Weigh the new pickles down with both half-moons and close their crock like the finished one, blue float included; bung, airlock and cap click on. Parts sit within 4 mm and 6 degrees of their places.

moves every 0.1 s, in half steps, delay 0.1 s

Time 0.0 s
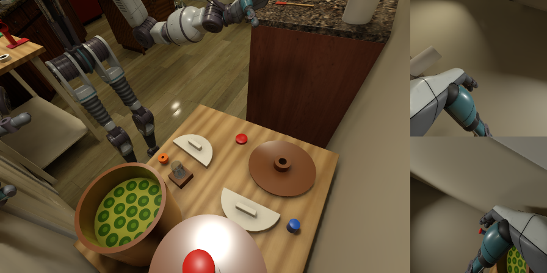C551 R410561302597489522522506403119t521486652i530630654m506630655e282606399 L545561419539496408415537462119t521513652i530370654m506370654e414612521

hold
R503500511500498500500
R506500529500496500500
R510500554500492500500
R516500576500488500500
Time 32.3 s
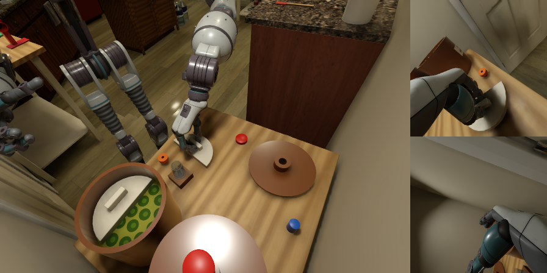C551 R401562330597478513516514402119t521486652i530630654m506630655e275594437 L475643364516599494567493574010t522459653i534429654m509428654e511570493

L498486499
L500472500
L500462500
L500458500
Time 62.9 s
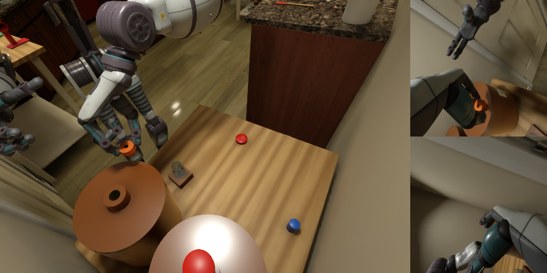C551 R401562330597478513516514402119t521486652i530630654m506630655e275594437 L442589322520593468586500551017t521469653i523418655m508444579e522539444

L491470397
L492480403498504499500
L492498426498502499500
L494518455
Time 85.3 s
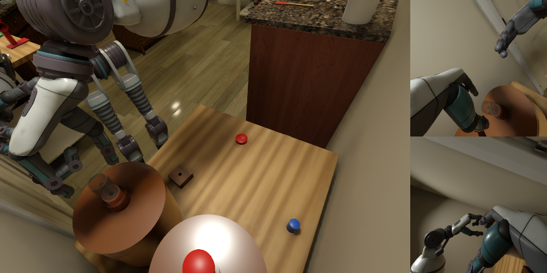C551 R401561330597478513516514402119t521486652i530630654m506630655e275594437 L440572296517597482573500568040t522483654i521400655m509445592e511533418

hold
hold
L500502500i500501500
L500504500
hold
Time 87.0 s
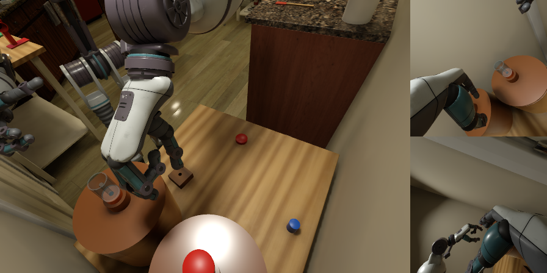C551 R401562330597478513516514402119t521486652i530630654m506630655e275594437 L476578294526595484554500584028t522475653i522408655m509445592e518533429

L604546496495480493500
L603548495497480494500e504510521
L603548495497480494500e504508514
L601548494498480492500
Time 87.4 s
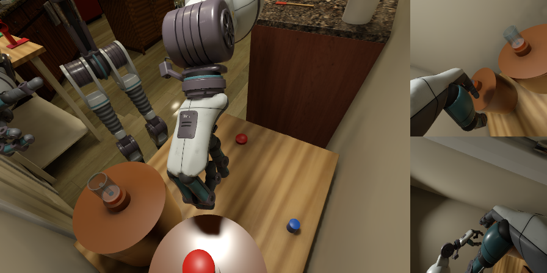C551 R401562330597478513516514402119t521486652i530630654m506630655e274594437 L498587293532594486541500591028t522475653i522408655m509445592e519536434

L597560496498480492500
L591564495497480494500
L584574496497482494500
L576584496497484494500
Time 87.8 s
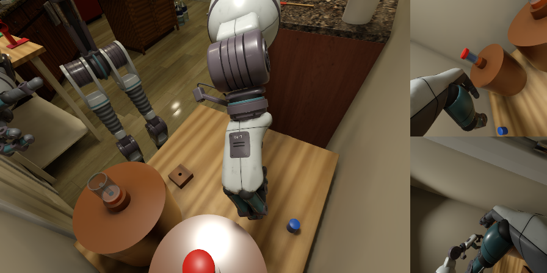C551 R401562330597478513516514402119t521486652i530630654m506630655e275594437 L519599292537592490527500596028t522475653i522408655m509445592e518539435

L572590496499486495500
L568592495499488495500e476528481
L561594494499488495500e472528477
L555594497499488495500e468532475
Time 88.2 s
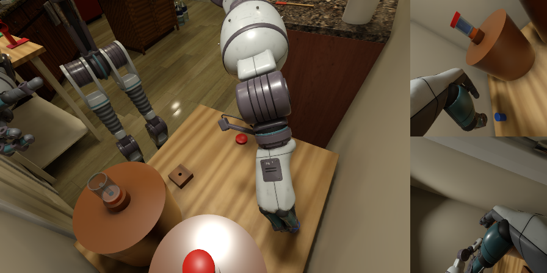C551 R401562330597478513516514402119t521486652i530630654m506630655e275594437 L534618291541591493517499598028t522475653i522408655m509445592e514546433

L538584499499492495500e470532476
L523566497498496496500
L509540496
L502524501
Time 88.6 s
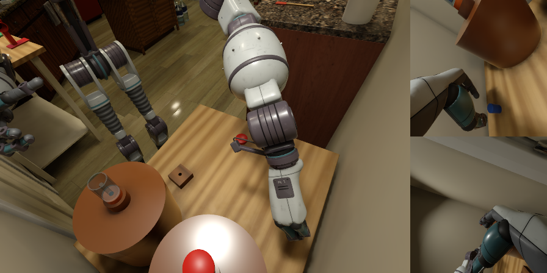C551 R401562330597478513516514402119t521486652i530630654m506630655e275594437 L542633291543590495512500599028t522475653i522408655m509445592e508551428

L497510501
hold
hold
hold
hold
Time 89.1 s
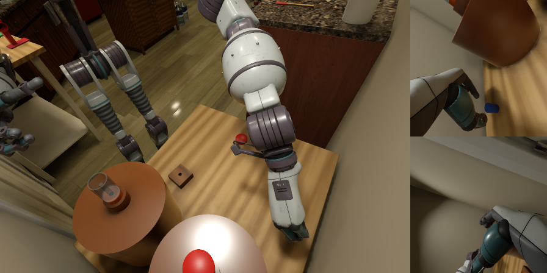C551 R401562330597478513516514402119t521486652i530630654m506630655e275594437 L542635291544590495512500599028t522475653i522408655m509445592e507553427

hold
L498498499
hold
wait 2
L502512501
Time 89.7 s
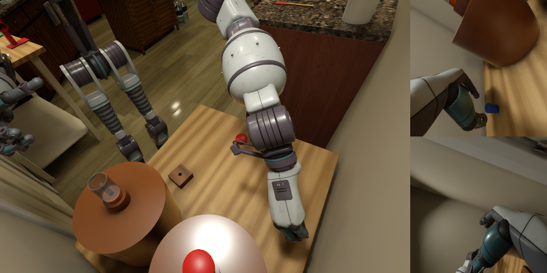C551 R401562330597478513516514402119t521486652i530630654m506630655e275594437 L542635291544590494512500599028t522475653i522408655m509445592e507553427

L504524505t500499500i500502500
L502534504t500496500i501505500
L503530502
L502524501t500496500i501505500
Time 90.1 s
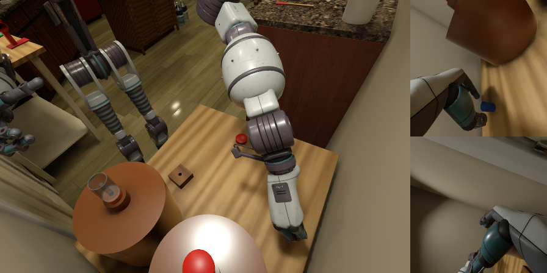C551 R401562330597478513516514402119t521486652i530630654m506630655e275594437 L542640291543590495512500599024t522473653i522412655m509445592e505554427

L502520501t499497500i500505500
Lt499497500
L500506500t500496500i500505500
Lt500496500i500505500
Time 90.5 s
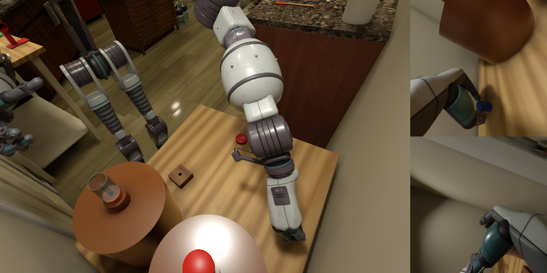C551 R401562330597478513516514402119t521486652i530630654m506630655e275594437 L542643291544590494512500599018t521469653i523417655m509445592e503556425

Lt500496500i500505500
Lt500496500i501505500
Lt500501500i500501500
Lt501496499i501504499
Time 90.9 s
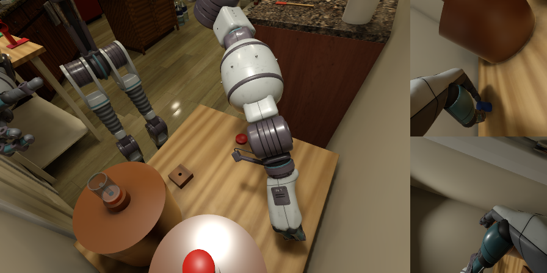C551 R401562330597478513516514402119t521486652i530630654m506630655e275594437 L542643291544590494512500599012t521466653i523421655m509445592e503556425

Lt501491498i501508498m500501496
Lt501488497i501511497
Lm500500496
Lt501488498i502511497m500500496
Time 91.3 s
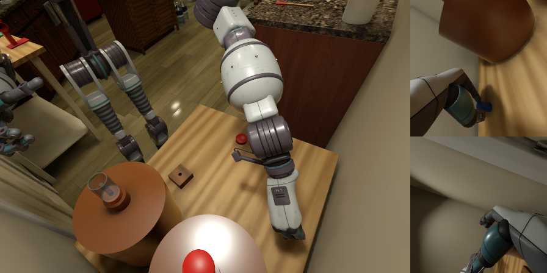C551 R401562330597478513516514402119t521486652i530630654m506630655e275594437 L542643291544590494512500599010t521465653i523423655m509446589e503556425

Lm500500496
Lm500500496
Lt501489497m500500496
L500496500
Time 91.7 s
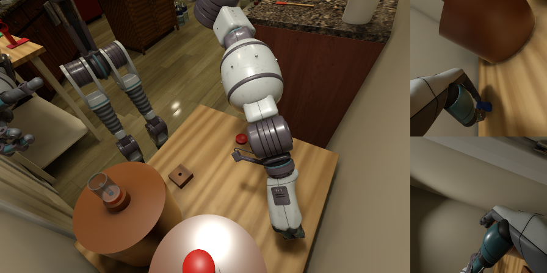C551 R401562330597478513516514402119t521486652i530630654m506630655e275594437 L542643291544590494512500599010t521464653i524423655m509446584e503556425

L500488500i501512497m500500496
L500480500
L500472500
L500472500m500499498
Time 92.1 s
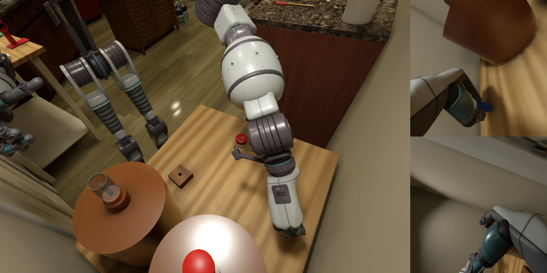C551 R401562330597478513516514402119t521486652i530630654m506630655e275594437 L542641291544590494512500599010t521465653i523423655m509446580e504555426

L500472500
L500484500
L500492500
hold
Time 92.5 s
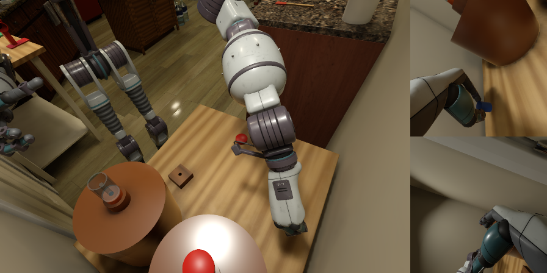C551 R401562330597478513516514402119t521486652i530630654m506630655e275594437 L542636292544590494512500599010t521465653i523423655m509445578e506553428

hold
L498496499
L494482499
L487462499500502500500e517482510
L471440502502506501500
